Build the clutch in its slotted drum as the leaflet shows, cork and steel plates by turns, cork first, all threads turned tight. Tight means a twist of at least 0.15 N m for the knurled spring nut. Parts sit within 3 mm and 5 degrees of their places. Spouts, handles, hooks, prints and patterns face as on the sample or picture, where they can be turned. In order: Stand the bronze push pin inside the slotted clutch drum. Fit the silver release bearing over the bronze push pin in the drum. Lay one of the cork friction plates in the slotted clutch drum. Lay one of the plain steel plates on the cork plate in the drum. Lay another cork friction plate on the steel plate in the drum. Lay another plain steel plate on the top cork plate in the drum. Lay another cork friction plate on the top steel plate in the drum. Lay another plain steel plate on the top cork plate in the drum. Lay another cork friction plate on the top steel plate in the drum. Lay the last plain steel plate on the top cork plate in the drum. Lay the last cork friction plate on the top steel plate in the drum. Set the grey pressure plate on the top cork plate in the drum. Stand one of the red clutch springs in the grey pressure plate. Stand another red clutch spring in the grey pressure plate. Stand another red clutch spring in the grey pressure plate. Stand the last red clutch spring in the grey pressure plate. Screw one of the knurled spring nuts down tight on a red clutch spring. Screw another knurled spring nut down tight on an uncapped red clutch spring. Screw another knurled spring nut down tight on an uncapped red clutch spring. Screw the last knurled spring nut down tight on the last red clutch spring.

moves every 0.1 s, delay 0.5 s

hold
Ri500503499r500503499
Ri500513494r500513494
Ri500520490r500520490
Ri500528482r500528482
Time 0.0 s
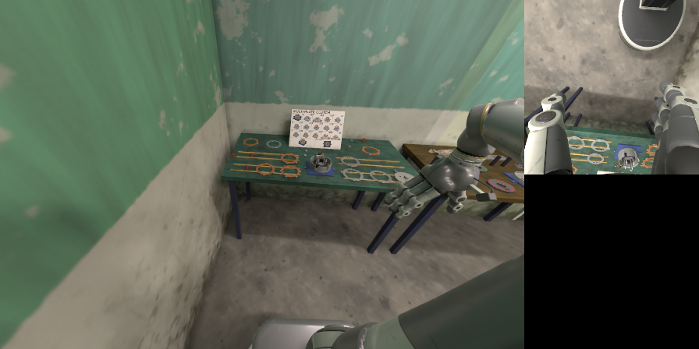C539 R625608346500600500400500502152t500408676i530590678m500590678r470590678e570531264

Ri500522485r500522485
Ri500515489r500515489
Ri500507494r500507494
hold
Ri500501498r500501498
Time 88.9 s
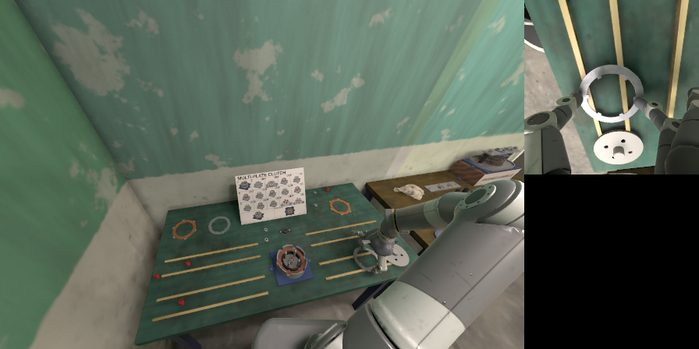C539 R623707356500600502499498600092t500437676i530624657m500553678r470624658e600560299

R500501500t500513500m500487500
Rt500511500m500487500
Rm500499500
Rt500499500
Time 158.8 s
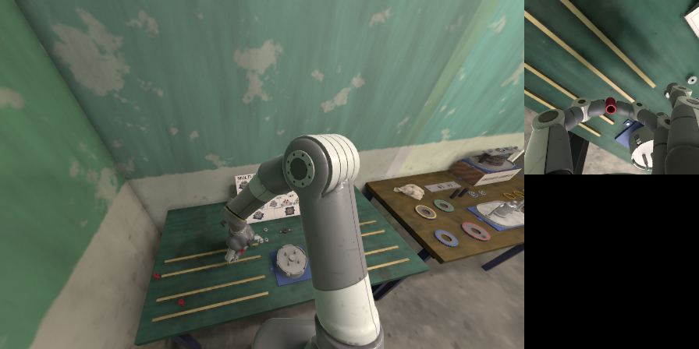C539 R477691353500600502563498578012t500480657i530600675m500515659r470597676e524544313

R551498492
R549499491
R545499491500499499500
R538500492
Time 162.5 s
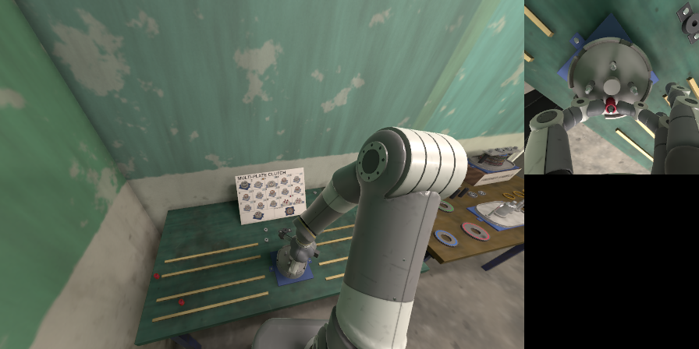C539 R537698346502600504554495584017t500477658i530598675m500518660r470595676e550538305

R500491500r500507494
R498481499i500504497r500503497
R490472497500501500500i500502498r500503498
R479469494500503500500r500503497
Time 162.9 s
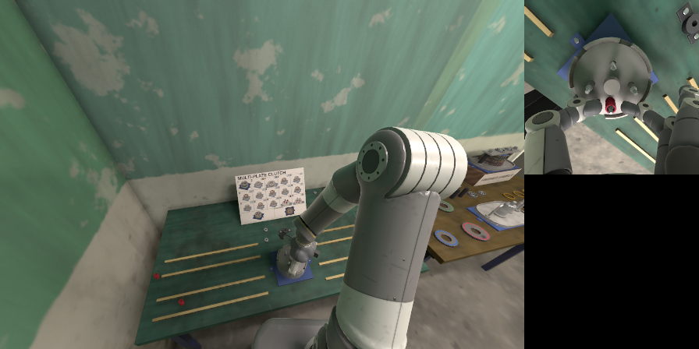C539 R537698346502600504554495584029t500473657i530618663m500525660r470617663e550538305

R465479490499504500500r500503497
R454493487499505501500i500504496
R450501487499506501500i500505496
R450502487499507501500
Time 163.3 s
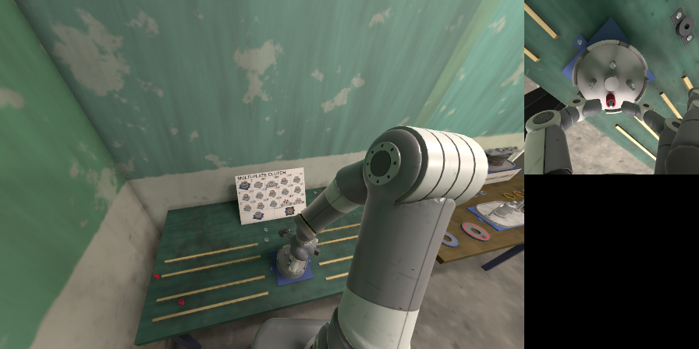C539 R537692345502600505554495584029t500473658i530625657m500525660r470621660e550536301

R450503486499506501500i500504496
R450504486500506501500i500501499
R450505486500506501500e481506511
R450506486499506501500
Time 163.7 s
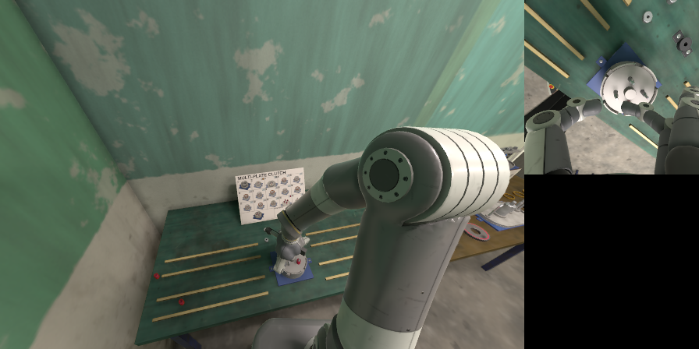C539 R520685341502600504560495580029t500473658i530620661m500525660r470624657e543531291

R451507486499506502500
R451508486500506502500
R451508486500506501500
R451508486499506501500
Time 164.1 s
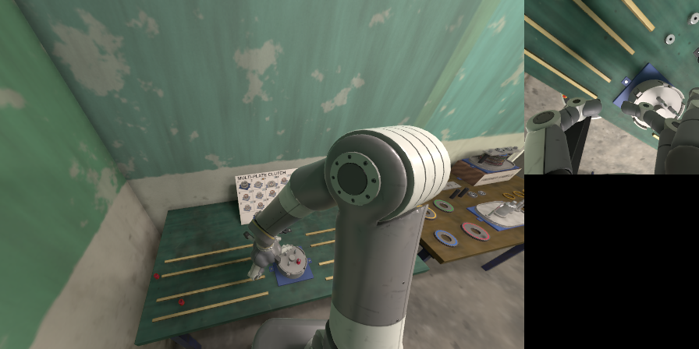C539 R496686333502600503568496573029t500473658i530625657m500525660r470624657e531533295

R451509487499506501500
R451509486500506501500
R450509486500506501500e470515507
R451508486500506501500
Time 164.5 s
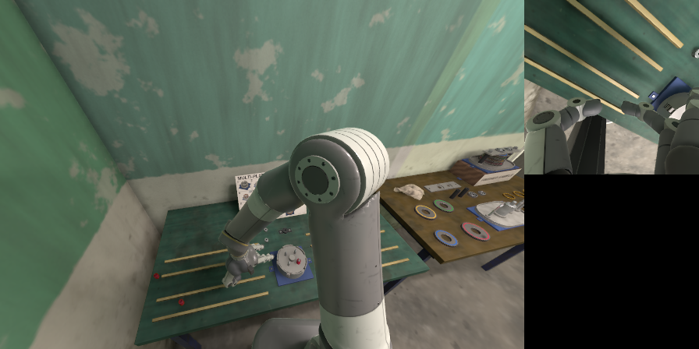C539 R476689328502600502574497567029t500473658i530625657m500525660r470624657e523536299

R451508487500506501500
R452508486500506501500
R454508487499505501500
R458508488499505501500
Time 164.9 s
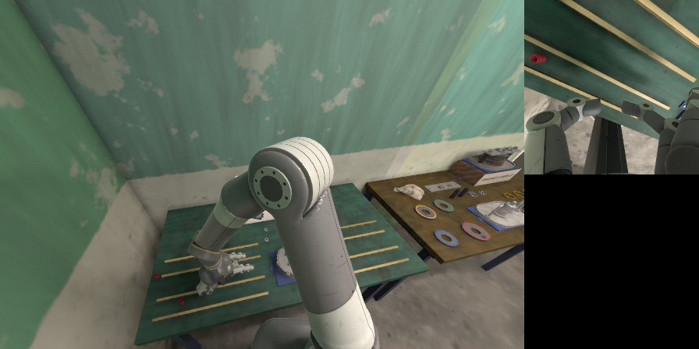C539 R455693322501600501580498559029t500473658i530624657m500525660r470624657e508542303

R465506490500504501500
R472504492501503501500
R482502495500502501500
R490502498500501501500
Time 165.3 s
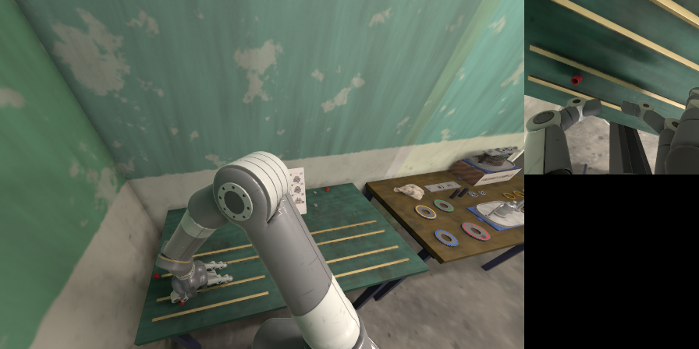C539 R433697315501600501586499552029t500473658i530624657m500525660r470624657e494549304

R496501500
R499500499
hold
hold
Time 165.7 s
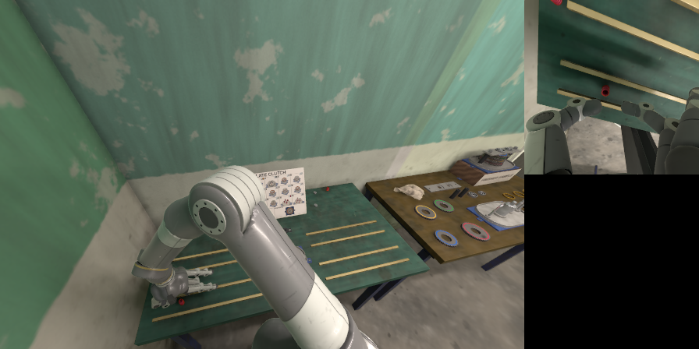C539 R418699311501600500589499546029t500473658i530624657m500525660r470624657e483556303

hold
hold
hold
R500506500e498505505
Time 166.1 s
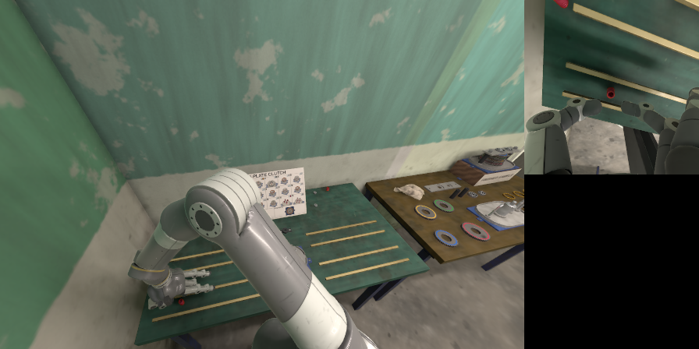C539 R417700311500600500589500546029t500473658i530624657m500525660r470624657e482557302

R500514500
R501520500
R501521500
R501518499
R500513500
R500509500
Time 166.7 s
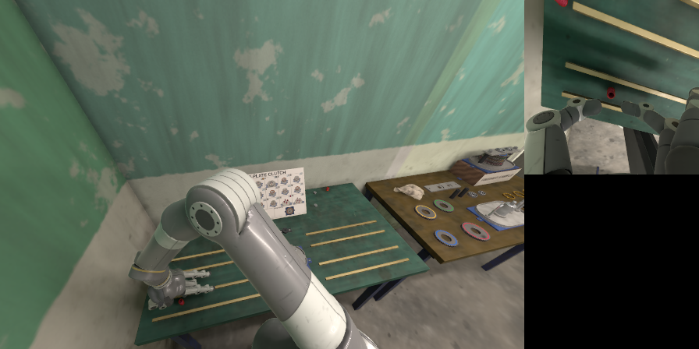C539 R417703311500600500589500546029t500473658i530624657m500525660r470624657e481559304

R500506500
hold
hold
hold
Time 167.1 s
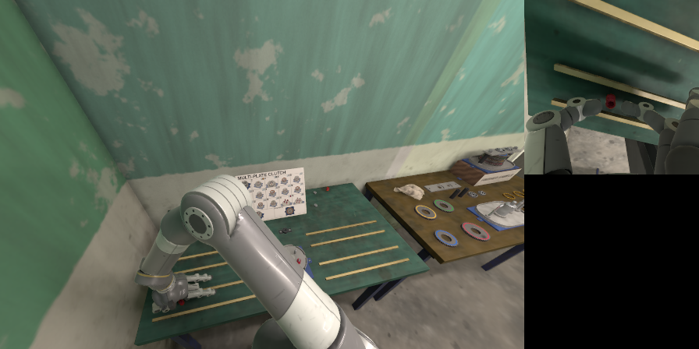C539 R417710310500600500589500546029t500473658i530624657m500525660r470624657e478562305

Rt500505500m500495500
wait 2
Rt500503500m500495500
Rt500503500m500495500
Rm500495500
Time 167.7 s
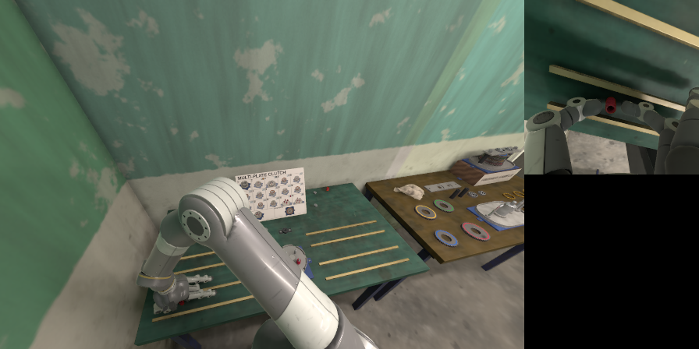C539 R417712310500600500589500546029t500473658i530624657m500525660r470624657e476564305

Rt500504500m500495500
Rt500499500m500499500
Rt500501499i500498502m500497498r500498502
Rt500502498i500494505m500494497r500493506
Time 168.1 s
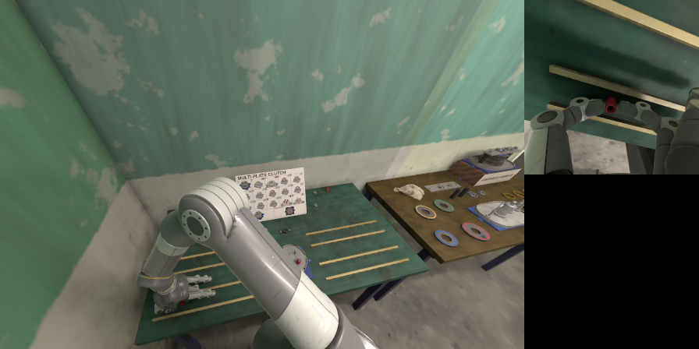C539 R417712310500600500589500546020t500477658i530624657m500520660r470624657e476564305

Rt500504497i500493506m500493496
Ri500492506m500494497r500492506
Rt500505498i500492506m500493497r500492506
Ri500492506r500492506
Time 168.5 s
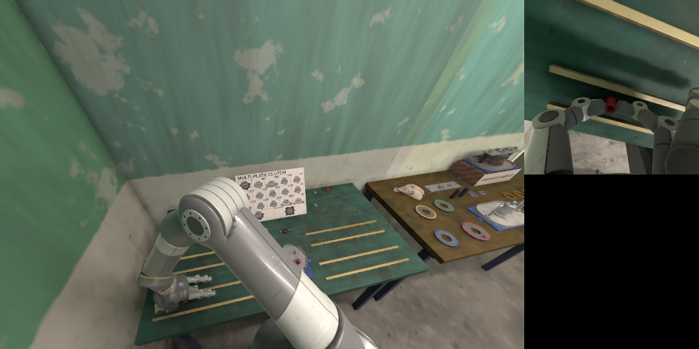C539 R417712310500600500589500546014t500479658i530624657m500516660r470624657e476564305

R501497500i500492505r500492505
R502493501i500492505r500492505
R507488503500499500500i500492505r500492505
R516483506500498500500i500492505r500492505
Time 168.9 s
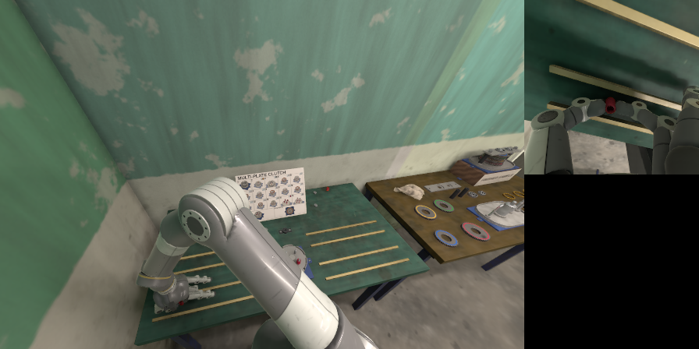C539 R417712310500600500589500546012t500479657i530618663m500515659r470617663e476564305

R529482511500496500500i500492504r500492504
R540484516500494500500
R546487519500494500500e534481509
R548487519500494499500i500496501r500496501e536482508
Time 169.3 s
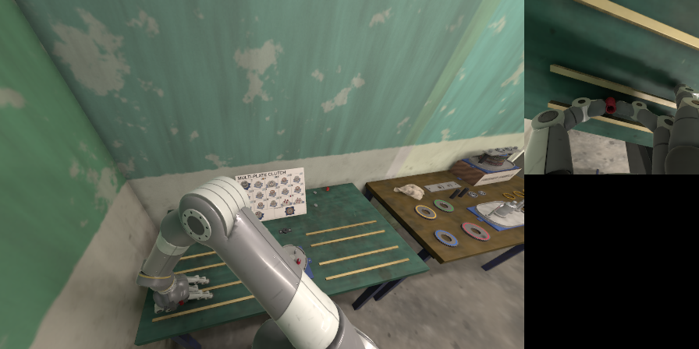C539 R417711311500600500589500546012t500480657i530608670m500515660r470608670e477563305

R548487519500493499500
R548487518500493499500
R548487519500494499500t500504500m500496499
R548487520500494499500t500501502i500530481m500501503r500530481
